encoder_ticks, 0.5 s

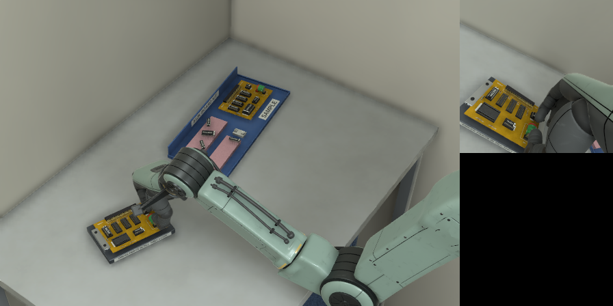R joints -14 20 98 -21 -86 30, 688 89 44, 2 0 -100, 93 -36 2, 5, tips 22 38 129, 24 73 131, 8 52 89, -13 49 80. Torso joints 721. Base. Camera -57 782 1193, 45 -56 -69, -78 -63 1
1894,2281,3169,1814,1068,2389,5,22,38,129,24,73,131,8,52,89,-13,49,80,721,0,0,2048

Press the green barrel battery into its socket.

1895,2277,3169,1814,1078,2392,0,22,43,129,25,63,131,8,52,89,-13,49,80,721,0,0,2048
